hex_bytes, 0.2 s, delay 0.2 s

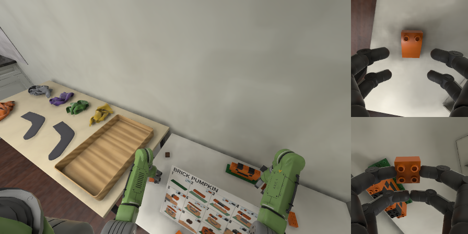R 448 753 275, 0 100 0, -77 0 -64, 26, tips 19 -23 131, 18 19 132, -18 8 127, -18 -8 127. L -153 855 354, 0 100 0, 99 0 -16, 55, tips 19 36 135, 18 -35 136, -18 -35 135, -18 36 135. Base. Camera 1629, 0 69 73, 100 0 0

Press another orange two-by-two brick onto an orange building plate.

56E7408397F87FF667E968008008008008008008008008008008008008008008008008008008FD800800800800800800800800800800800800800800800
